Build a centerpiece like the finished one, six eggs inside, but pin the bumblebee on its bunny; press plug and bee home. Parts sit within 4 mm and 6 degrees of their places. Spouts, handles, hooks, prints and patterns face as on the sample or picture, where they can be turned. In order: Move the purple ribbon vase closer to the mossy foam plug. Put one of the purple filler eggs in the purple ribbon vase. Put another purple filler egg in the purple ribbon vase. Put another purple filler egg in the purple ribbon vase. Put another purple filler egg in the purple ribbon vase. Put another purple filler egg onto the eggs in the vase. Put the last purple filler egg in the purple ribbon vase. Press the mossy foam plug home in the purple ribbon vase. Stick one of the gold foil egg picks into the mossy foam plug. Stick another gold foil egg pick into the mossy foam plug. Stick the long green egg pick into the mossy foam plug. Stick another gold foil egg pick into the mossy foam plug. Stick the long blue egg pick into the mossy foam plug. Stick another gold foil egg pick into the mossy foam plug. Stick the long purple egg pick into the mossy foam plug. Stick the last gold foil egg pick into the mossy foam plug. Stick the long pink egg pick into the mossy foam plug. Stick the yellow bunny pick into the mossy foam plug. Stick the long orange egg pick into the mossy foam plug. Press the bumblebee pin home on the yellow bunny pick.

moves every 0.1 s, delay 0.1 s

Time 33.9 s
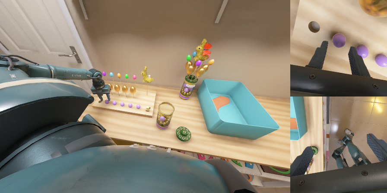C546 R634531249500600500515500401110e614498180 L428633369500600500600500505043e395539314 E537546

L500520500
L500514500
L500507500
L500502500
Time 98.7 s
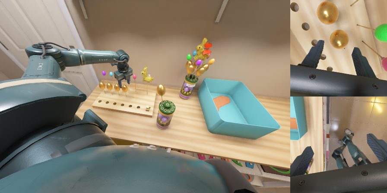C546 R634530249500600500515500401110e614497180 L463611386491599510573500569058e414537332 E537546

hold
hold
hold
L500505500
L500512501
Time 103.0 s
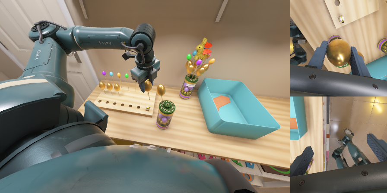C546 R634529249500600500515500401110e614497180 L504573334507598519571481568044e425524337 E537546

L531502475501501496500e533492510
L521505483e524495506
L512505489e516496503
L505503495500500499500
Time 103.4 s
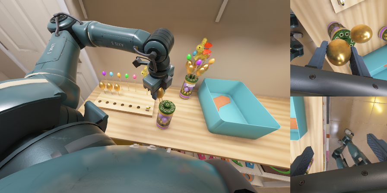C546 R634530249500600500515500401110e614497180 L515574324511597520570478568044e439519341 E537546

hold
hold
hold
L501503502500500499500
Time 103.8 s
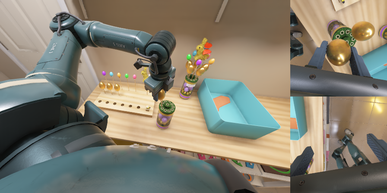C546 R634530249500600500515500401110e614497180 L516574324512597520570477568044e441519342 E537546

L502507502501500498500
L502509502
L502510501
L503513502
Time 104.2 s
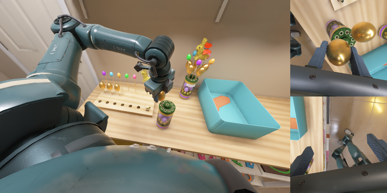C546 R634530249500600500515500401110e614497180 L517577324514597521570475567044e440520342 E537546

L503515502
L503514502
L503512501
L502507501
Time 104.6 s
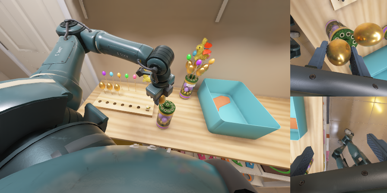C546 R634530249500600500515500401110e614497180 L518583325514597521570475567044e442523343 E537546

hold
hold
hold
L500501500500500500510
L500501500500500500507
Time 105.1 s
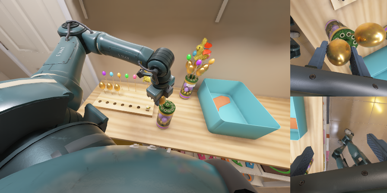C546 R634530249500600500515500401110e614497181 L518584325514597521570475567045e442524343 E537546

hold
hold
L499497499
L499492498
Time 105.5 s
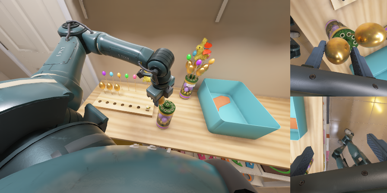C546 R634530249500600500515500401110e614497180 L518584325514597521570475567051e442524343 E537546

L498483497
L497474495
L495472495500500500491
L494477499
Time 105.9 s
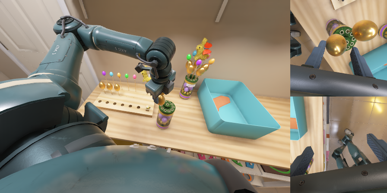C546 R634530249500600500515500401110e614497180 L517576323514597521570475567051e441521342 E537546

L490482507499500502500
L483484517498500503500
L477486528498500503500e470502491
L471488537499500503500e466506489
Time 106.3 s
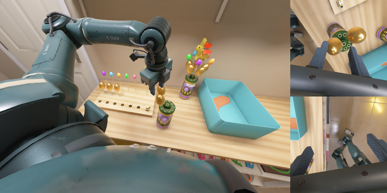C546 R634530249500600500515500401110e614497180 L511568328511597520570478568042e436519340 E537546

L469493542499500503500e469511489
L469500544498500504500e473512490
L470507545498500504500e479511491
L472511546499500504500
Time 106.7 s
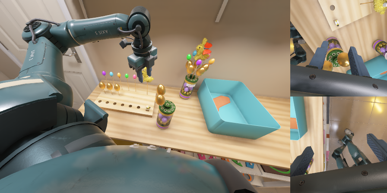C546 R634530249500600500515500401110e614497180 L498566346507598517571484568042e422523336 E537546

L473516545499500504500
L474519544499500504500
L476522544499500504500
L477524543499500504500
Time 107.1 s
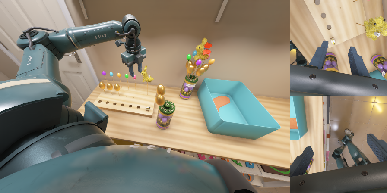C546 R634530249500600500515500401110e614497180 L487573366501599514572489569042e416528333 E537546

L478525543499500504500
L478525543500500504500
L478525543500500503500e510500506
L478525543499500503500e512502507
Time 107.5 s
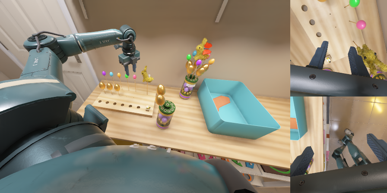C546 R634530249500600500515500401110e614497180 L477584384496599512572495569042e418531334 E537546

L479523540499500503500e516503509
L481523535500500503500
L486518526501500502500
L492513516500500502500
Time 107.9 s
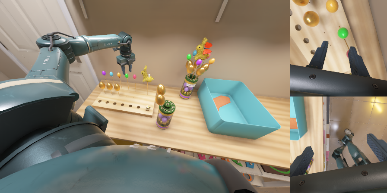C546 R634529249500600500515500401110e614497180 L467594400491599510572499569042e424531337 E537546

L496507508
L499503503
hold
L501500500
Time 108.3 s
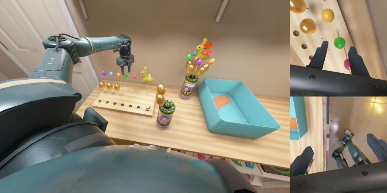C546 R634529249500600500515500401110e614497181 L466597403490599510572500569042e426533339 E537546

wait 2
L500505501
L499512502
L498520503
L498524504
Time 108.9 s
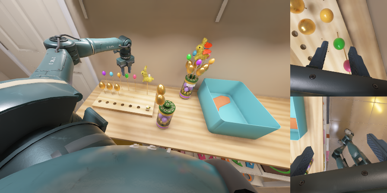C546 R634529249500600500515500401110e614497181 L466599404490599510572500569042e427534339 E537546

L498521503
L499515502
L499507501
L500502500
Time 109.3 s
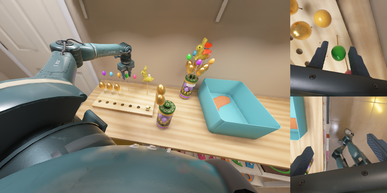C546 R634529249500600500515500401110e614497180 L465608405490599510572500569042e429536340 E537546

hold
L500500500500500500481
hold
hold
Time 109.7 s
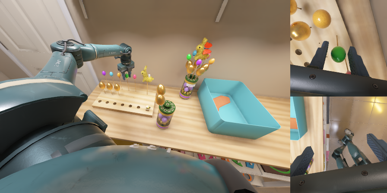C546 R634529249500600500515500401110e614497181 L465608405490599510572500569036e429537340 E537546

hold
L500500500500500500496
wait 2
L500495500
L500488500
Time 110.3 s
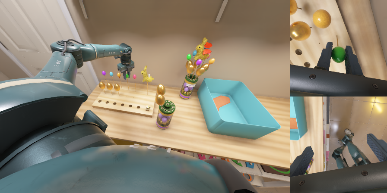C546 R634529249500600500515500401110e614497180 L465608405490599510572500569025e429537340 E537546

L500478500
L501472499
L503470495500500499500
L507471490500500498500
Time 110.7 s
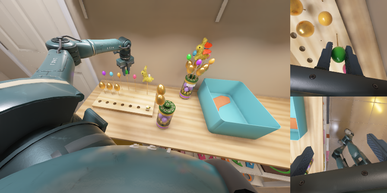C546 R634529249500600500515500401110e614497181 L465598405490599510573500569025e427534339 E537546

L515471482499500498500
L523470474499500497500
L530472470499500497500
L534474469499499497500e502489500
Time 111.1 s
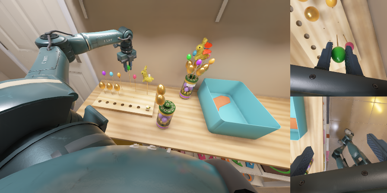C546 R634529249500600500515500401110e614497180 L473585396494599510572497569025e424531337 E537546

L537476470499500498500
L537477470499500498500
L538477470499500497500
L538478471499500497500
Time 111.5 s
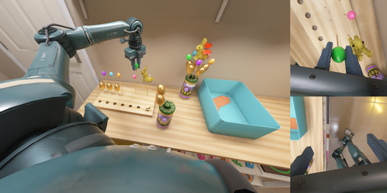C546 R634530249500600500515500401110e614497180 L488575383497600509572496569025e426527338 E537546

L539478470499500497500
L540478470499500497500
L539479469499500497500e521486504
L538480468499500497500e521485503
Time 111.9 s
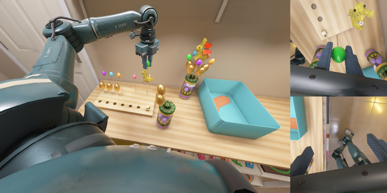C546 R634530249500600500515500401110e614497180 L505565370502600508572493569025e433523340 E537546

L536481466500500497500e521486502
L534482464500500497500
L529485462499500496500
L523488460499500496500
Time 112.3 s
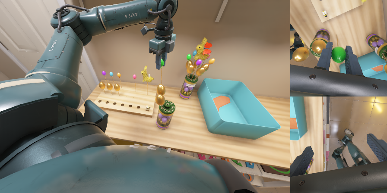C546 R634530249500600500515500401110e614497180 L520557355506600508571490569025e443516342 E537546

L513493461499500496500
L504497464499500496500
L493502468498501497500
L485505474499501497500
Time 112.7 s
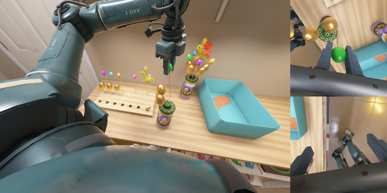C546 R634529249500600500515500401110e614497181 L525555338512599507571487569025e446514341 E537546

L484505484499500498500
L488503493e486500497
L494501498
L498500499500500500500
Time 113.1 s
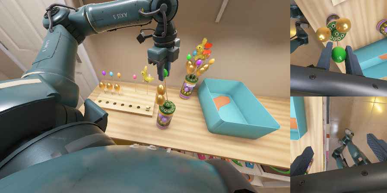C546 R634529249500600500515500401110e614497180 L519557332514599506571486569025e439516340 E537546

hold
hold
L496502502
L491505502
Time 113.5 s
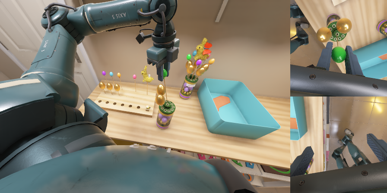C546 R634530249500600500515500401110e614497180 L519557332514599506571486569025e438515340 E537546

L487508503
L485509503
L488509503501500500500
L493510501
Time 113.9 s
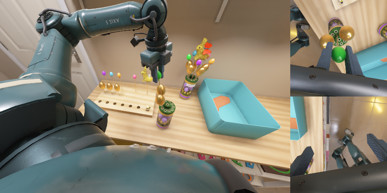C546 R634530249500600500515500401110e614497180 L513560333514599506571486569025e433518339 E537546

L498510500
L501510500
L503512500
L504515499
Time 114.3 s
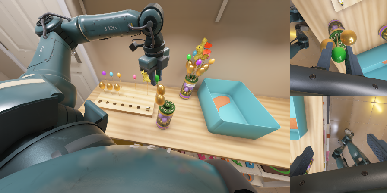C546 R634530249500600500515500401110e614497180 L512564334514599507570485569025e431520339 E537546

L503515499
L502511500
L501506500
hold
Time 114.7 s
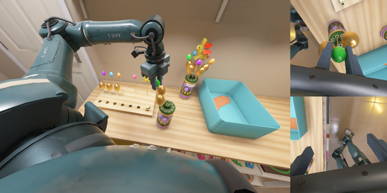C546 R634530249500600500515500401110e614497180 L513570333514599507571485569025e432522340 E537546

hold
L501501500500500500510
hold
hold
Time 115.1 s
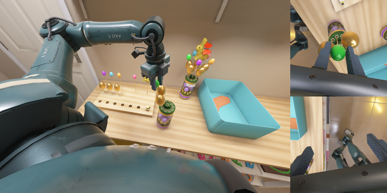C546 R634530249500600500515500401110e614497180 L514570333514599507571485569035e432522340 E537546

hold
L499497500
L498491499
L498483499
L497475498
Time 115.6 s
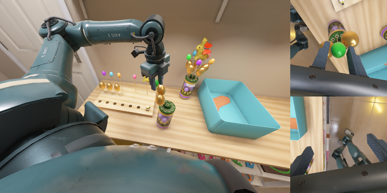C546 R634530249500600500515500401110e614497180 L513568333514599507571485569035e432522340 E537546

L494474499500500500523
L491479503500500501500
L484486510500500502500e488495494
L475490517500500503500
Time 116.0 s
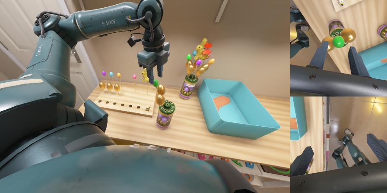C546 R634530249500600500515500401110e614497181 L511558333514599507570485569046e430519339 E537546

L466496524500500503500
L461504530500500504500
L460514532501500504500
L461522533501500504500
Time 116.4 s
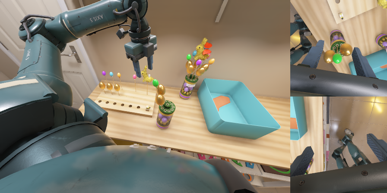C546 R634530249500600500515500401110e614497180 L497557343510599507571488569058e420522334 E537546

L464528531501500504500
L467532530501500504500
L469535529501500504500
L471537528501500504500
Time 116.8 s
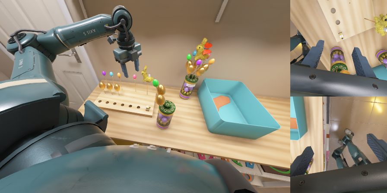C546 R634530249500600500515500401110e614497180 L482568356504600508572491569058e410530329 E537546

L472538527501500504500
L473538527501500503500
L473538527501500503500
L472538528501500504500
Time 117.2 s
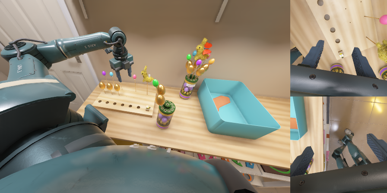C546 R634530249500600500515500401110e614497180 L470584368499600509572495569058e406534326 E537546

L472537528501500504500
L471536528501500503500
L472532526501500503500
Re500500500 L473528523501500503500e505500504
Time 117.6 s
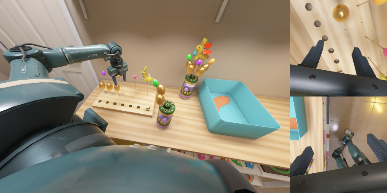C546 R634530249500600500515500401110e614497180 L457601380494599509572498569058e406537325 E537546

L479521518501500502500
L487513513501500501500
L494508506
L498503502
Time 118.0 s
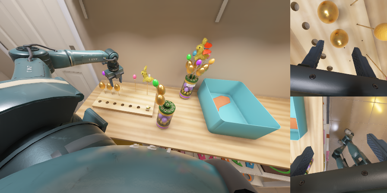C546 R634530249500600500515500401110e614497180 L448610388491599510572500569058e407537327 E537546

hold
L500500500
hold
L500503500
L500508501
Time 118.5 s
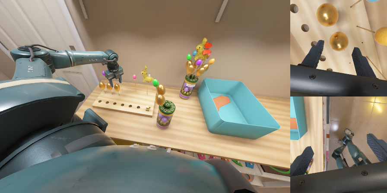C546 R634530249500600500515500401110e614497180 L447611389491599510573500569058e408537327 E537546

L499515502
L498523503
L498524502
L498519502
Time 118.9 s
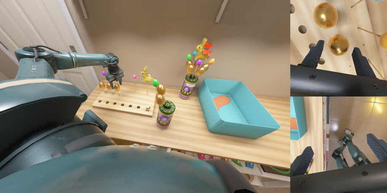C546 R634530249500600500515500401110e614497180 L447617390491599510572500569058e409538329 E537546

L498511501
hold
L500501500
L500500500500500500483
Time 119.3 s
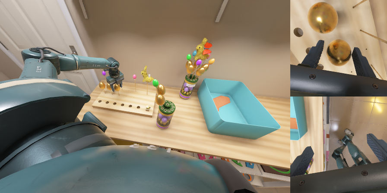C546 R634530249500600500515500401110e614497180 L446623390491599510572500569058e411539330 E537546

hold
hold
hold
L501500500500500500495
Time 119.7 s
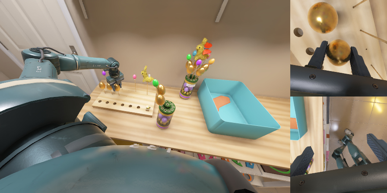C546 R634530249500600500515500401110e614497180 L446623390491599510572500569044e411539330 E537546

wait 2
L500500500
L500499500
L500494500
L500487500
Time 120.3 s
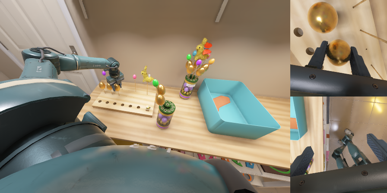C546 R634530249500600500515500401110e614497180 L446623390490599510572500569044e411539330 E537546

L500478500
L501472499
L507470495499500501500
L514471491498500501500
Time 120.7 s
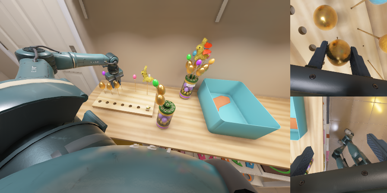C546 R634530249500600500515500401110e614497180 L447614390491599510573500569044e408538328 E537546

L524469486498500501500
L533468481497500501500
L540469479497500502500
L543471479497500502500e519489513
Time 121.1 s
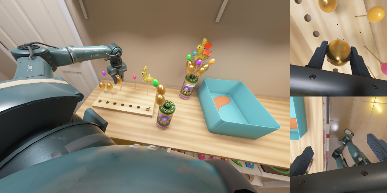C546 R634530249500600500515500401110e614497180 L456601384489599508573503569044e409536329 E537546

L544474480497500501500e523487515
L545475480497499501500e525489515
L546477480e530489516
L547479480498500501500e532488515
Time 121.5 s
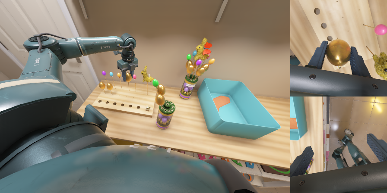C546 R634530249500600500515500401110e614497180 L475589375487599504572507569044e419531335 E537546

L548480481497500501500e535488514
L549482481497500501500e539488513
L549483481497500501500e542488511
L549484480497500501500
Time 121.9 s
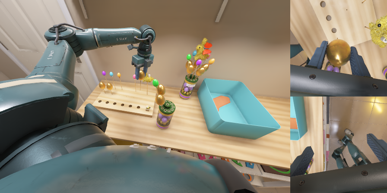C546 R634530249500600500515500401110e614497180 L496580367485599500572511569044e434526341 E537546

L549485479497500501500
L549486478497500501500
L547489475497500502500
L543493472497500502500
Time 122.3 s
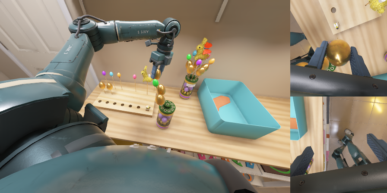C546 R634529249500600500515500401110e614497180 L517573358482598495572516568044e454521344 E537546

L535499471496500502500
L526505472496500501500e527499497
L518507480
L511506488499500500500
